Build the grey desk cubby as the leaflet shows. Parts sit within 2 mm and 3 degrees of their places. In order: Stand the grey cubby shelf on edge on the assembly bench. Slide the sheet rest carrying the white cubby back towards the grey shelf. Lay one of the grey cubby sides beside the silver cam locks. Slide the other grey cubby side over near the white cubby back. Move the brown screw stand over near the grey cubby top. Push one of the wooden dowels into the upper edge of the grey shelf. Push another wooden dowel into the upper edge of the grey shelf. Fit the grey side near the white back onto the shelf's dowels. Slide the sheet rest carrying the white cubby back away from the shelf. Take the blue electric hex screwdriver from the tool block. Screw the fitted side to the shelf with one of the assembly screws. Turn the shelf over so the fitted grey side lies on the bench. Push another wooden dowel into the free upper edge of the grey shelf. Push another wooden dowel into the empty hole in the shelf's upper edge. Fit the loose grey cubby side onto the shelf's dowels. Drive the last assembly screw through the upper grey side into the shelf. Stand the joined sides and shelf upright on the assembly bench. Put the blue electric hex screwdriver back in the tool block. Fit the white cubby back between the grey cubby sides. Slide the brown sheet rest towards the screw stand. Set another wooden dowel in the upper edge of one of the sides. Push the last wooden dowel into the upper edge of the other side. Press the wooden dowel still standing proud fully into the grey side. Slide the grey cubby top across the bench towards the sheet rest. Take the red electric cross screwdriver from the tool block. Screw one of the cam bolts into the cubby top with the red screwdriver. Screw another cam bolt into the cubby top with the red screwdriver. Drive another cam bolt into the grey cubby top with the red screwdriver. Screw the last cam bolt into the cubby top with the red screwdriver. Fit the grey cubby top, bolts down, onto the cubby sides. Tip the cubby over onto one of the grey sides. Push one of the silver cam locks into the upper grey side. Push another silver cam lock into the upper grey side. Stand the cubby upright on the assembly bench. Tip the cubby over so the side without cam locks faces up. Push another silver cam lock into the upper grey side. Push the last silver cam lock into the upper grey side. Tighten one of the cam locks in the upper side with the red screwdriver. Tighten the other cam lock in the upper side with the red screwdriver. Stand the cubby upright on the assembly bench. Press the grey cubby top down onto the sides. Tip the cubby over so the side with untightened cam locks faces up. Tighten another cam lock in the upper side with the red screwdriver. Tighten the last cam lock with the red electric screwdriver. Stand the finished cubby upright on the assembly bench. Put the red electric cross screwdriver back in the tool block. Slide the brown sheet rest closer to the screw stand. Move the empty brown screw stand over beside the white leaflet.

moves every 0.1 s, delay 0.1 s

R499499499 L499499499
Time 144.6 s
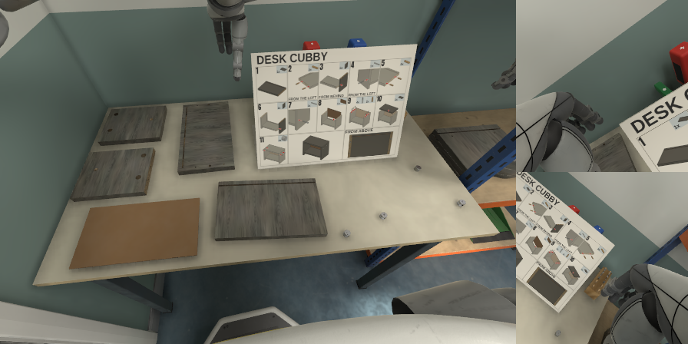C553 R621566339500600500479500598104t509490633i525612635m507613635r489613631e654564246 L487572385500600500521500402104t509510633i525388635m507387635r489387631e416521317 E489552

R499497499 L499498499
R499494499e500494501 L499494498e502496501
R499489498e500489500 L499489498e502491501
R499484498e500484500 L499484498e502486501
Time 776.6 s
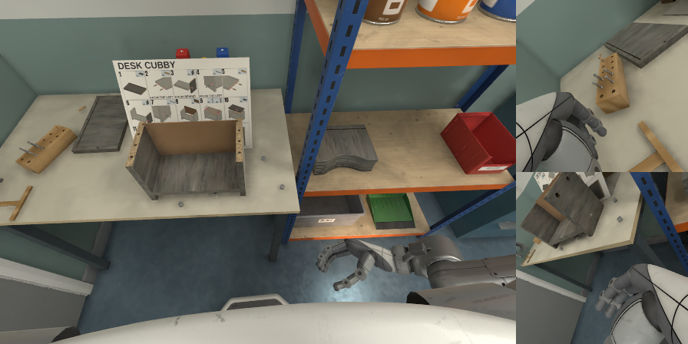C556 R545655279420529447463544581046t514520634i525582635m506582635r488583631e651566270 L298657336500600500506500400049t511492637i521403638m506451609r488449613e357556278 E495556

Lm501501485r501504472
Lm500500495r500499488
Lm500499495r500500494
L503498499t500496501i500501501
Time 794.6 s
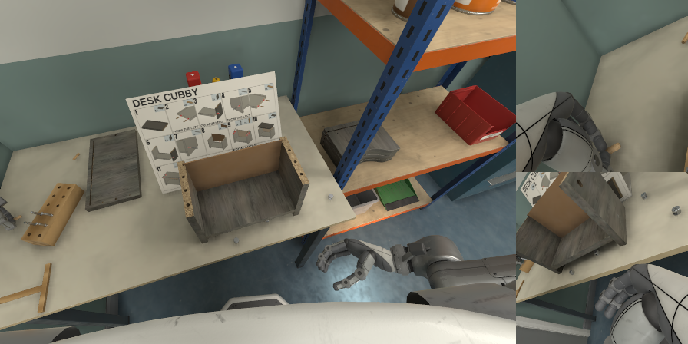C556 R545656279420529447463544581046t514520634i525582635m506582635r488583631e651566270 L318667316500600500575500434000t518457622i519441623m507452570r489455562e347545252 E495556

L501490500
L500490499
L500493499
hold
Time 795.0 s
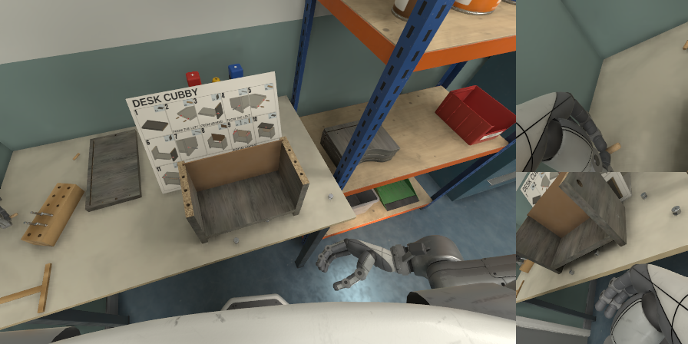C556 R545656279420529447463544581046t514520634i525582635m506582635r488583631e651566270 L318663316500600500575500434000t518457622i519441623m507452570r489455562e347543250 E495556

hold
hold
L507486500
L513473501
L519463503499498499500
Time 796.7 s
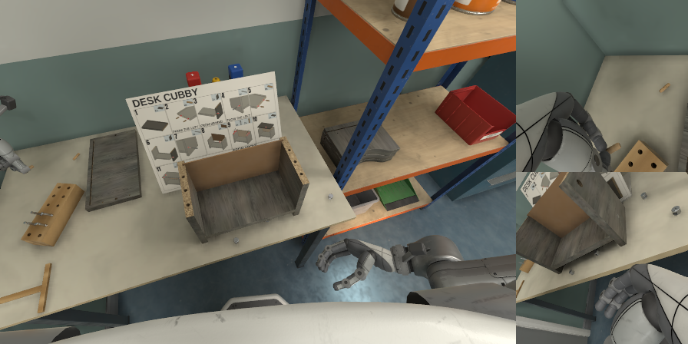C556 R545656279420529447463544581046t514520634i525582635m506582635r488583631e651566270 L345632338527594480591468475000t518457622i519441623m507452570r489455562e351535264 E495556

L520481522492487494500
L520481521492487493500
L521482521492487493500
L521482520492488493500
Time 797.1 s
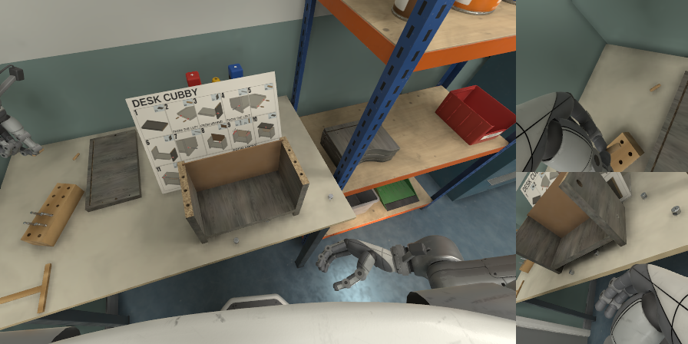C556 R545656279420529447463544581046t514520634i525582635m506582635r488583631e651566270 L353625347540588477591458497000t518457622i519441623m507452570r489455562e356536276 E495556

L522483518493488493500
L525483515493487493500
L528484510494487493500
L532485504495486492500
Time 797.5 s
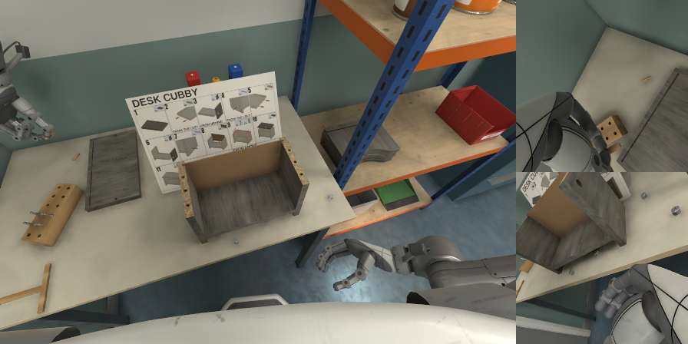C556 R545656279420529447463544581046t514520634i525582635m506582635r488583631e651566270 L363617355553581476585450518000t518457622i519441623m507452570r489455562e362538287 E495556

L535486499495486492500
L537486495496486492500
L539487492497487491500
L541487490497486491500
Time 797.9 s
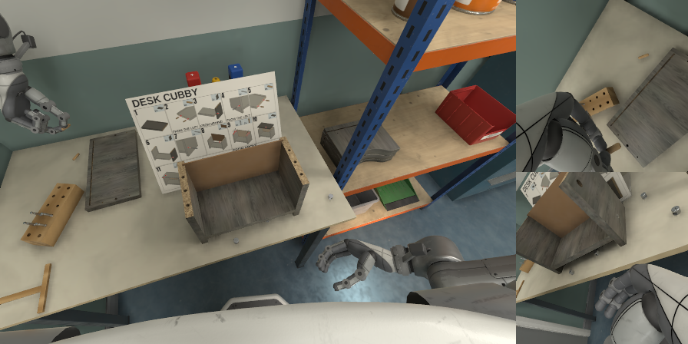C556 R545656279420529447463544581046t514520634i525582635m506582635r488583631e651566270 L378611356566573483573443537000t518457622i519441623m507452570r489455562e363538289 E495556

L541487490497486491500
L541487490497486490500
L541488490497486490500e496499494
L541489490496486491500
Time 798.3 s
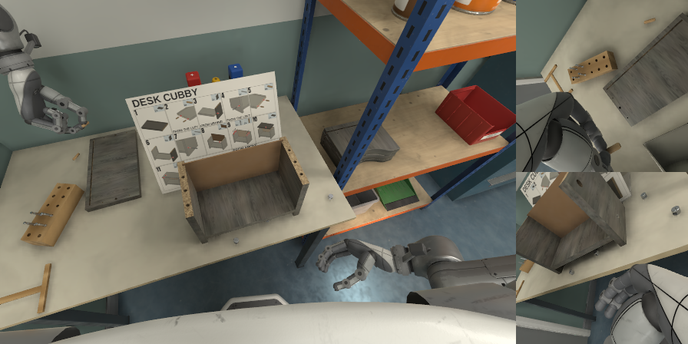C556 R545656279420529447463544581046t514520634i525582635m506582635r488583631e651566270 L395606354576564495557437552000t518457622i519441623m507452570r489455562e361538285 E495556

L542488490497486491500
L542487490497486490500
L541487489497486490500
L542488489497486491500
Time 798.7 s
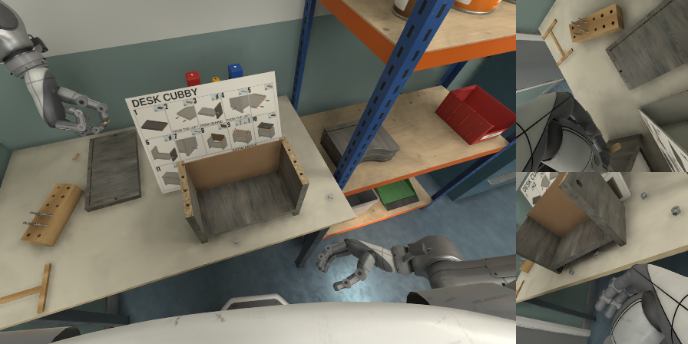C556 R544655279420529447463544581046t514520634i525582635m506582635r488583631e651566270 L412601351583554508537434565000t518457622i519441623m507452570r489455562e358538282 E495556

L542488489497486491500
L542488490497486491500
L542488490498486491500e497499494
L542488490498486490500
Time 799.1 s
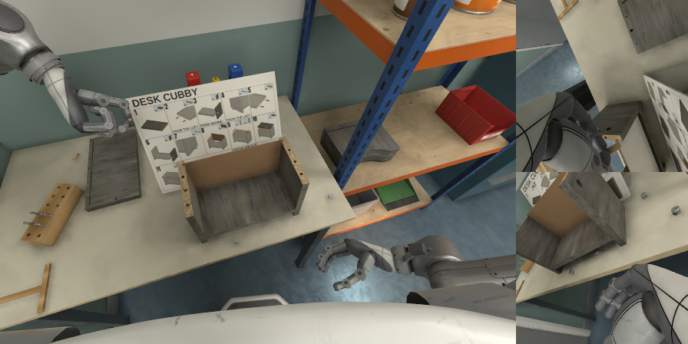C556 R545655279420529447463544581046t514520634i525582635m506582635r488583631e651566270 L430595348586545523515434573000t518457622i519441623m507452570r489455562e357538278 E495556

L542487489497486490500
L542488489497486491500
R500498501 L543487489498486491500
R502491509496503501500 L543488490498486491500
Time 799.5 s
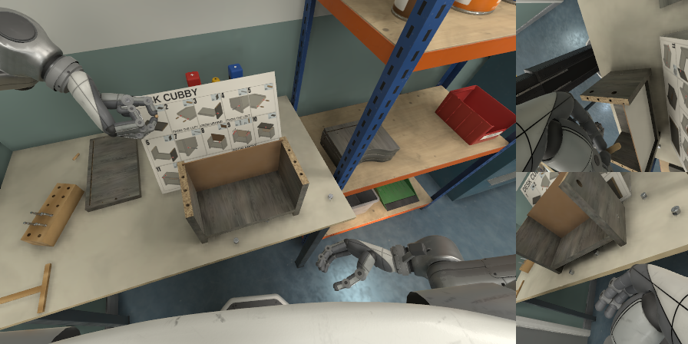C556 R544656279420529447463544581046t514520634i525582635m506582635r488583631e651566270 L447590345585536538492436577000t518457622i519441623m507452570r489455562e356539277 E495556

R505483518492505503500 L542488490497486490500
R506478524489506504500 L541490491497486490500
R506478525489506504500 L539493491498486490500e504506508
R506477524489507504500 L537496492498486490500
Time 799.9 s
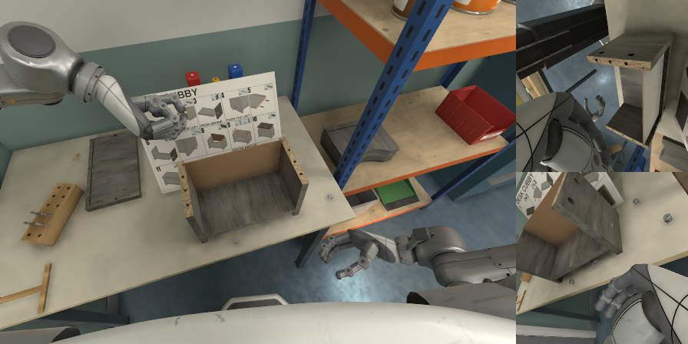C556 R546650286416522450466551579046t514520634i525582635m506582635r488583631e650560276 L465585343580527554469442575000t518457623i519441623m507452570r489455562e356541278 E495556

R506477524489507504500 L535498493498487489500
R506477524489507504500 L533500494498487489500
R506478524489507504500 L531502496498487489500
R506478524489507504500 L530504496498487489500
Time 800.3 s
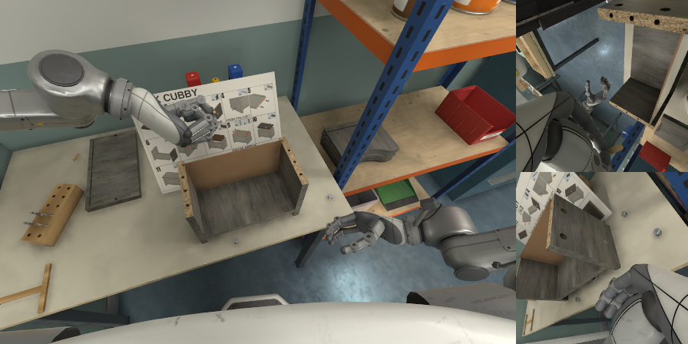C556 R548640297411510456470561573046t514520634i525582635m506582635r488583631e648551281 L479584341572519567448451569000t518457623i519441623m507452570r489455562e358545283 E495556

R505477525489507504500 L531504496498487489500
R505477524489507504500e500487499 L531504495499487489500
R506477524489507504500e500488498 L531503496499488489500
R506477523489506504500 L531503496498488489500
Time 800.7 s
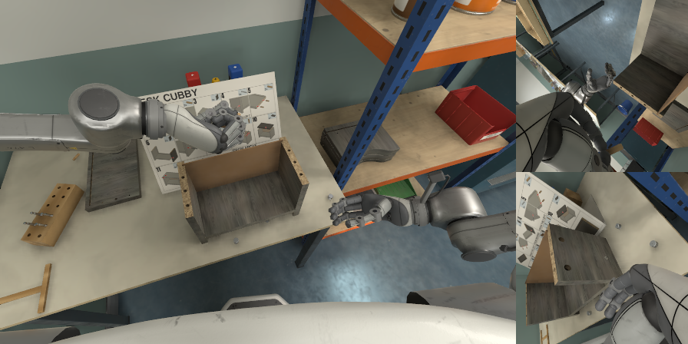C556 R550631307407499464474571565046t514520634i525582635m506582635r488583631e648544281 L491586341560511579429462560000t518457623i519441623m507452570r489455562e364552292 E495556

R505477523490506504500 L531503496498487489500
R504481520491506504500 L530503496498487489500
R504486515493505503500 L530503496498487489500
R502491507496503502500 L530503496498487489500
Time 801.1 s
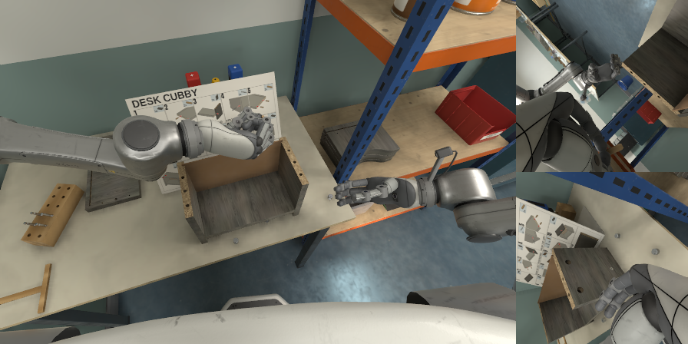C556 R553622317404489473475579556046t514520634i525582635m506582635r488583631e648539281 L504588341547506588415476547000t518457623i519441623m507452570r489455562e375561303 E495556

R500496502 L530503496499487489500
L527503496499488490500
L525502496498489491500
L521501497499490492500
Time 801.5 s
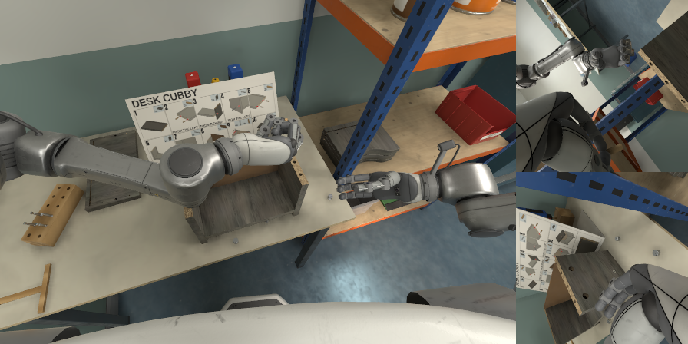C556 R553620320404486476475580554046t514520634i525582635m506582635r488583631e647538281 L515589341532503595406490532000t518457623i519441623m507452570r489455562e391577311 E495556

L518501497499491493500
L514501497499493494500e527520504
L511500497499495496500
L505500498500497498500
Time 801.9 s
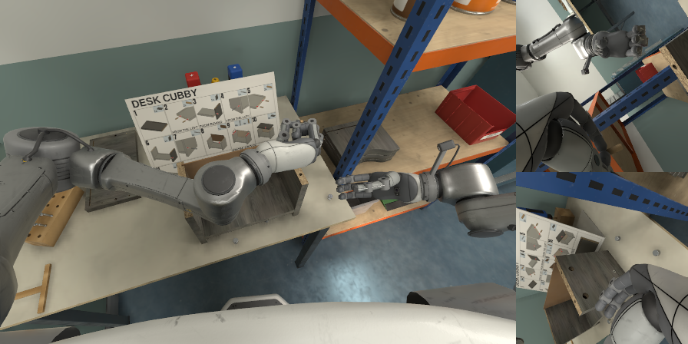C556 R553620320404486476475580554046t514520634i525582635m506582635r488583631e647538281 L523590340520503598402501520000t518457623i519441623m507452570r489455562e404589314 E495556

L501499498
hold
hold
hold
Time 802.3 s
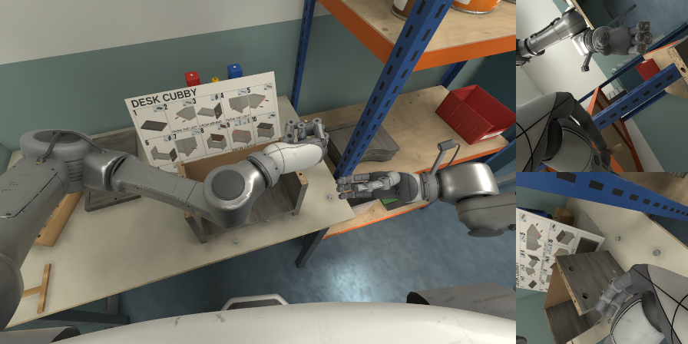C556 R553619320404486476475580554046t514520634i525582635m506582635r488583631e647538281 L525590340518502598402502518000t518457623i519441623m507452570r489455562e408590314 E495556

hold
R498499499 L499499499
L498499499
hold
hold
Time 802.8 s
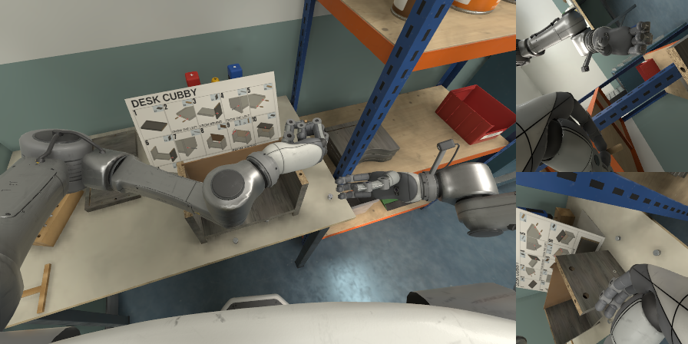C556 R553619320404486476475580554046t514520634i525582635m506582635r488583631e647538281 L524590340518502598402502518000t518457623i519441623m507452570r489455562e408590314 E495556

hold
L499507499497500500500
L499514499494500501500
L498518499492501502500
L498518499492501502500
